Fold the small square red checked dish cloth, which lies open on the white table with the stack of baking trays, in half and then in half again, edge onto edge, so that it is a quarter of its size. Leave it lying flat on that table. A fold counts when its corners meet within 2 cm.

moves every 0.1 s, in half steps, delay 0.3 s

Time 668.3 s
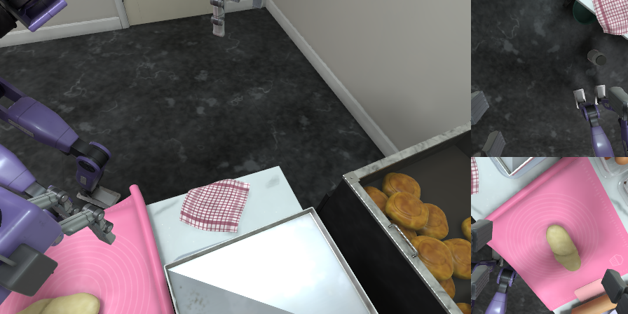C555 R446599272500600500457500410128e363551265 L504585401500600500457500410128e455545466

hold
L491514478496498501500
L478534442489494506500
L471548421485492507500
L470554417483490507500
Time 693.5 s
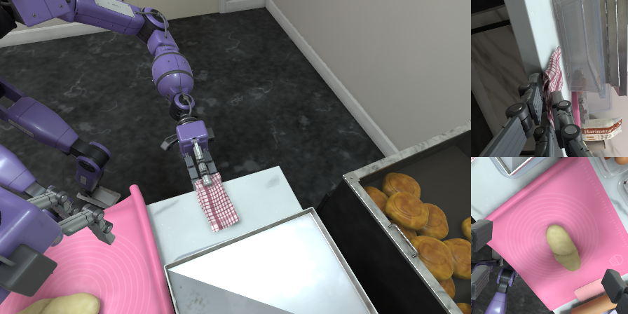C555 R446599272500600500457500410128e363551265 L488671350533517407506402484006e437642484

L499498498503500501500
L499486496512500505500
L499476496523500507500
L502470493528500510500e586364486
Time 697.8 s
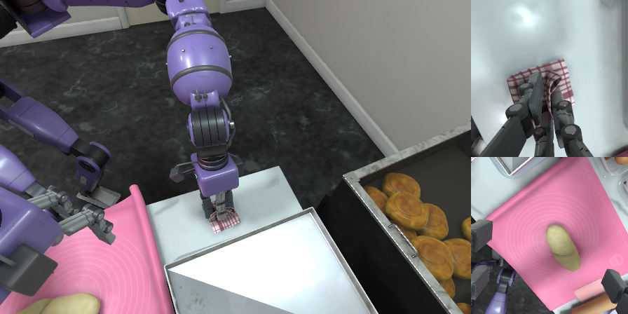C555 R446599272500600500457500410128e363552265 L498664325509597475534474410006e470577417

L503504491e498500486
Le498494492
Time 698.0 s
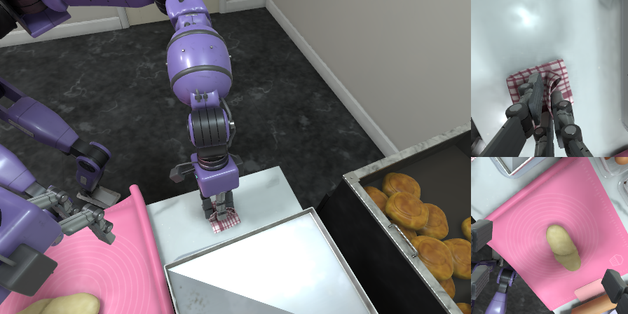C555 R446599272500600500457500410128e363552265 L498664324509596475534474410006e470577417

hold
hold
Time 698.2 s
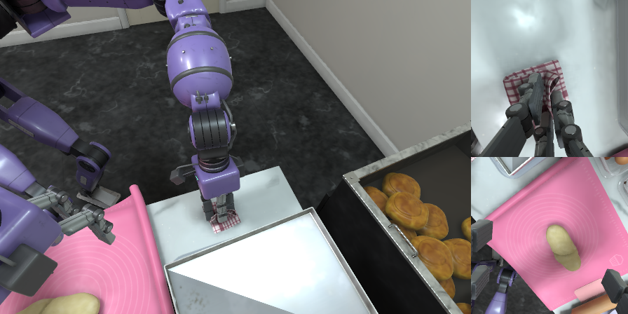C555 R446599272500600500457500410128e363552265 L499664323509597476534474409006e470577415

hold
L501502496
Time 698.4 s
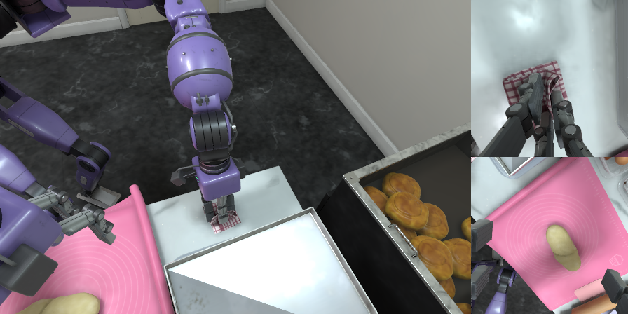C555 R446599272500600500457500410128e363552265 L499664323509597475533474409006e470577414

L502500493500498500514
L501498491
L503496491500500500529
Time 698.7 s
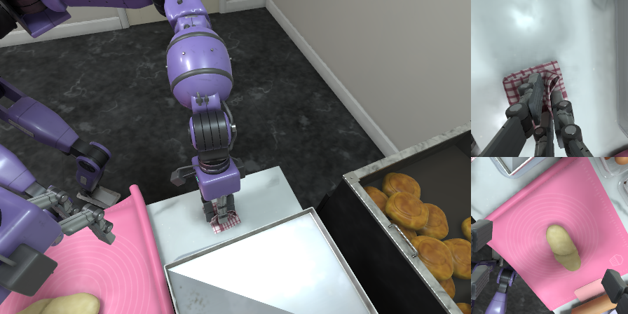C555 R446599272500600500457500410128e363552265 L499664323509596475533474409006e470577414

L505494488
L506494486500500500527
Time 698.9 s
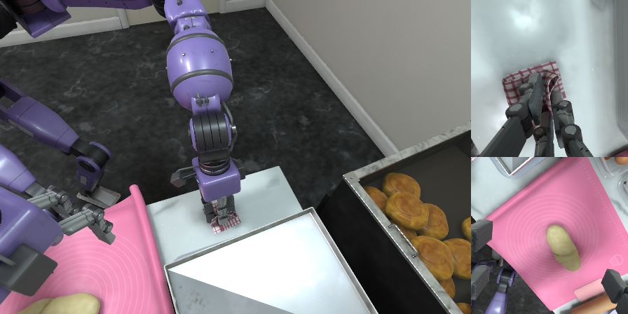C555 R446599272500600500457500410128e363552265 L499664322509597475534474410006e470577413

L507492483
L505488484500500500515
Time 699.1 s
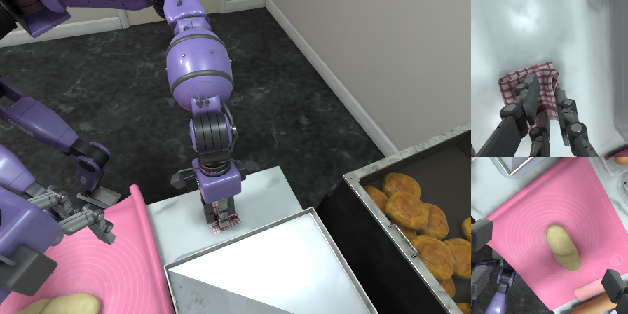C555 R446599272500600500457500410128e363552265 L499663321509597476534474410031e469577412

L505472484
L502454487497500499517
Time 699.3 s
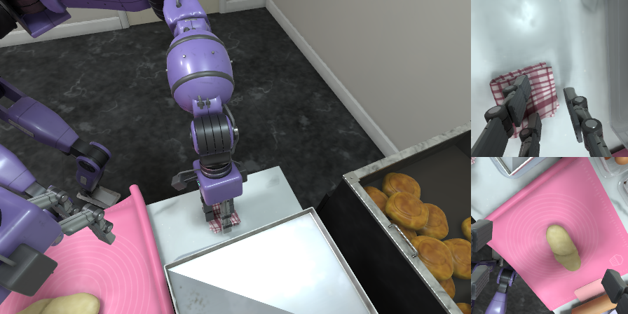C555 R446599272500600500457500410128e363552265 L500662319509597476534474410049e469578410

L494440495492500496500
L486438509488500495527
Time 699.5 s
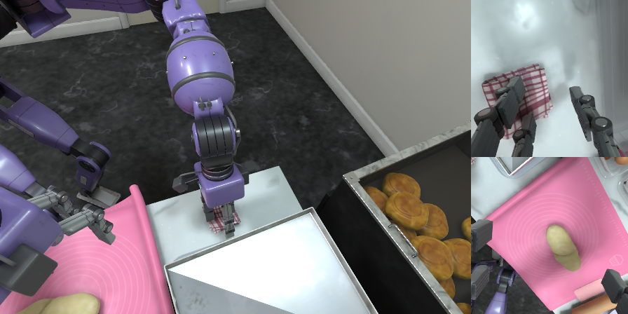C555 R446599272500600500457500410128e363552265 L501661317509597476534474410058e469577408

L477448520489500497500e504456551
L471458528491502497529e503462556
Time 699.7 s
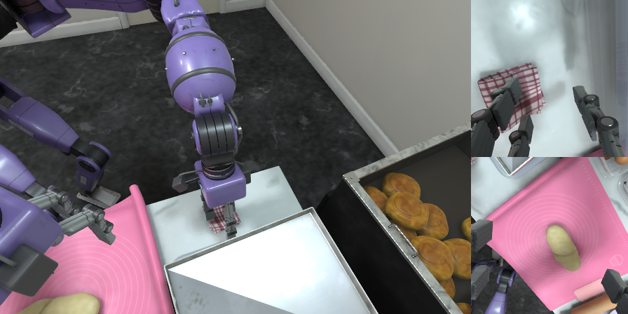C555 R446599272500600500457500410128e363552265 L501655316510596474534472410072e469574411

L462470539e504468560
L455482550496502499528e501476563
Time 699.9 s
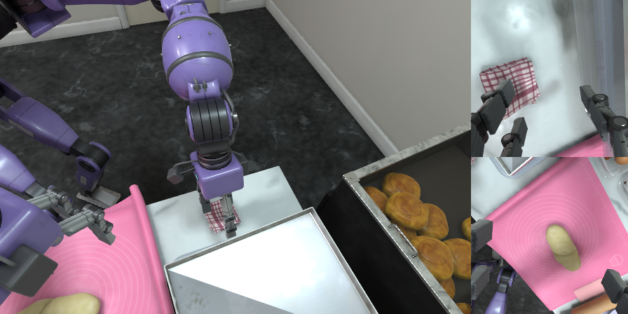C555 R446599272500600500457500410128e363552265 L499648317512595470533467412089e469569416

L452488555e499478563
L451500557e497484558
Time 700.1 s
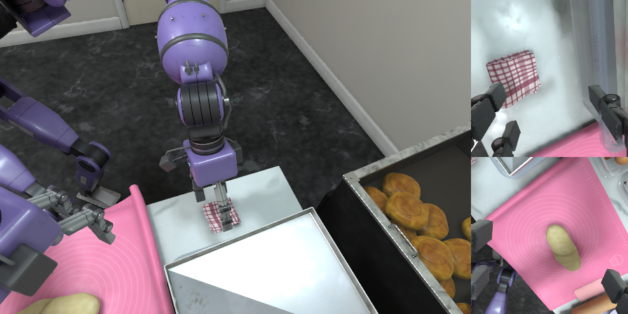C555 R446599272500600500457500410128e363552265 L496645320513594467532465412099e469567420

L469502535501502502500
L489504512501502502500
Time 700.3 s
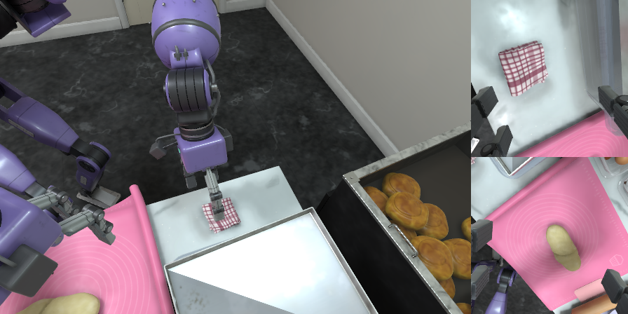C555 R446599272500600500457500410128e363552265 L491642325513593465532463413117e469564427

hold
L502500499
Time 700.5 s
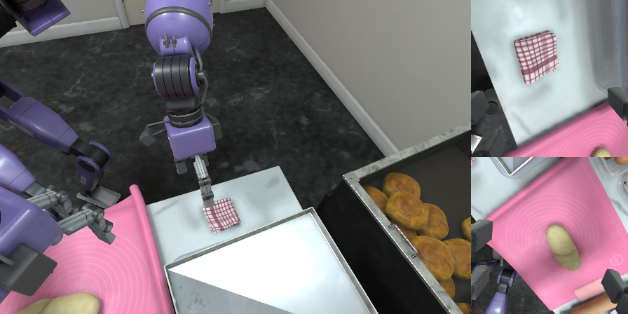C555 R446599272500600500457500410128e363552265 L485642332513593465531462413127e469562435

hold
hold
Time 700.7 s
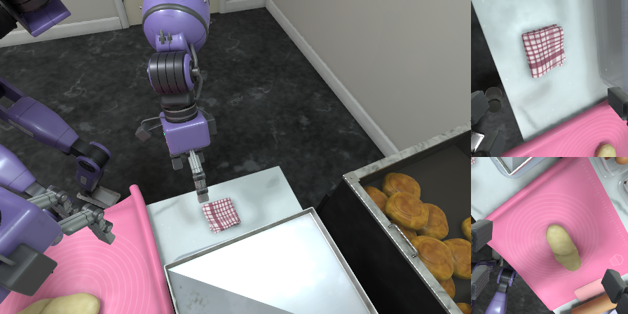C555 R446599272500600500457500410128e363552265 L484642333513593464531462413127e469562435

hold
hold
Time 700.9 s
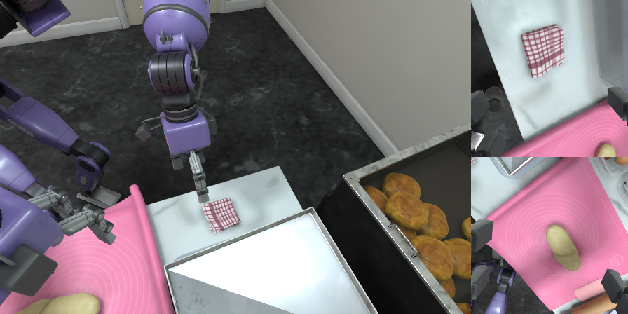C555 R446599272500600500457500410128e363552265 L484642333512593465531462413127e469562435

hold
hold
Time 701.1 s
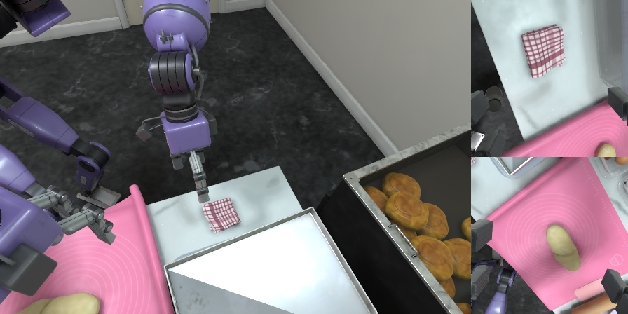C555 R446599272500600500457500410128e363552265 L484642333512593465531463413127e469562435

hold
hold
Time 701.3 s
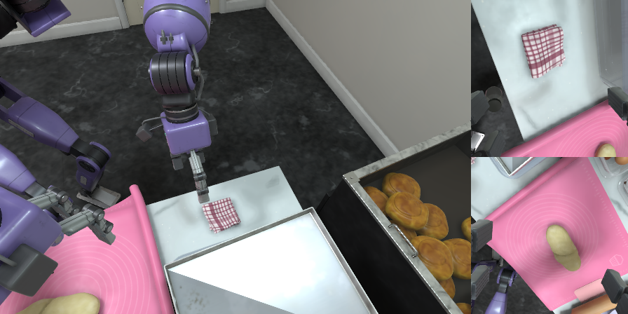C555 R446599272500600500457500410128e363552265 L484642333512593465531463413127e469562435

hold
hold
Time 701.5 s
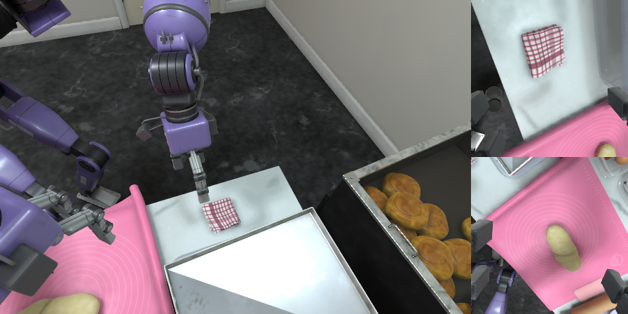C555 R446599272500600500457500410128e363552265 L484642333512593465531463413127e469562435

hold
hold
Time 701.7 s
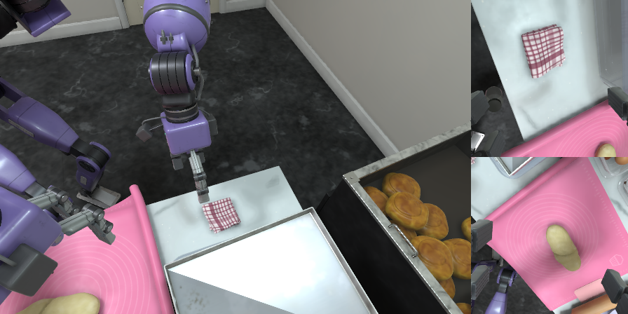C555 R446599272500600500457500410128e363552265 L484642333512593465531463413127e469562435

done
